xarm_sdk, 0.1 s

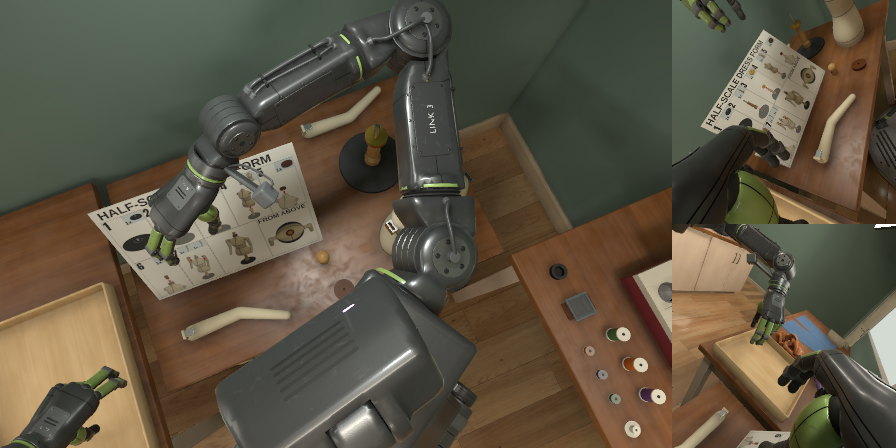R 359 -19 393, -3 26 -97, 19 95 25, 62, tips 15 8 125, 24 85 125, 6 85 125, -10 40 66, -21 39 59. L 330 290 276, 0 0 -100, -28 96 0, 66, tips 15 -6 125, 24 -88 126, 6 -87 125, -10 -40 66, -22 -39 60. Base. Camera 69 -40 1109, 17 -19 -97, -79 -61 -1
right.set_servo_cartesian([358.6, -19.2, 392.9, 165.6, -4.6, 169.7])
right.set_gripper_position(550)
right.move_thumb(15.3, 8.1, 124.7)
right.move_index(23.6, 85.2, 125.2)
right.move_middle(6.2, 85.4, 125.3)
right.move_ring(-10.2, 40.1, 66.1)
right.move_little(-21.2, 39.4, 59.1)
left.set_servo_cartesian([330.1, 290.0, 275.6, 180.0, 0.1, -163.9])
left.set_gripper_position(588)
left.move_thumb(14.7, -6.3, 124.5)
left.move_index(23.6, -88.0, 125.7)
left.move_middle(5.9, -87.4, 125.0)
left.move_ring(-10.1, -40.2, 66.1)
left.move_little(-21.6, -39.3, 59.6)
base.move(0.0, 0.0, 0.0)

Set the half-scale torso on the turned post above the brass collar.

right.set_servo_cartesian([334.6, -31.8, 388.8, 177.4, -1.0, 175.9])
right.set_gripper_position(546)
right.move_thumb(15.4, 8.7, 124.7)
right.move_index(23.6, 84.7, 125.2)
right.move_middle(6.2, 85.2, 125.3)
right.move_ring(-10.3, 40.0, 66.1)
right.move_little(-21.0, 39.4, 59.0)
left.set_servo_cartesian([329.9, 290.4, 275.6, 180.0, 0.2, -163.9])
left.set_gripper_position(587)
left.move_thumb(14.7, -6.0, 124.6)
left.move_index(24.1, -88.2, 125.6)
left.move_middle(5.8, -87.6, 125.1)
left.move_ring(-10.1, -40.3, 65.8)
left.move_little(-21.3, -38.9, 59.5)
base.move(-0.1, 0.1, 0.0)
